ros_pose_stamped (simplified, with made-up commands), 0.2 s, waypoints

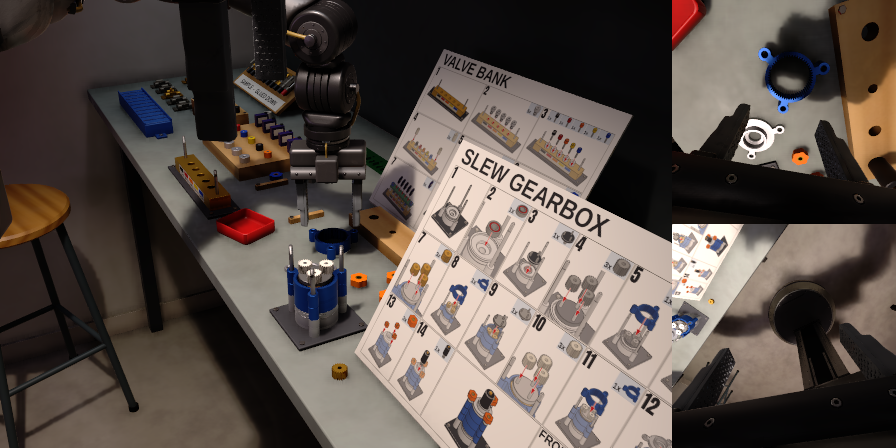R 366 -18 444, 0 0 -100, -25 -97 0, 110. L 457 541 71, 1 0 -100, 99 -15 1, 69. Camera 385 -447 567, 7 89 -46, 100 -9 -1
right_pose: {position: {x: 0.3663, y: -0.0184, z: 0.4440}, orientation: {x: 0.992, y: -0.126, z: -0.002, w: 0.000}}
right_gripper: {position: 0.1100}
left_pose: {position: {x: 0.4568, y: 0.5411, z: 0.0707}, orientation: {x: 0.757, y: 0.653, z: 0.005, w: 0.004}}
left_gripper: {position: 0.0691}

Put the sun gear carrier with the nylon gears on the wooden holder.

right_pose: {position: {x: 0.3666, y: -0.0187, z: 0.4440}, orientation: {x: 0.992, y: -0.126, z: -0.002, w: 0.000}}
left_pose: {position: {x: 0.4475, y: 0.4926, z: 0.0974}, orientation: {x: 0.757, y: 0.653, z: 0.001, w: 0.003}}
left_gripper: {position: 0.0662}
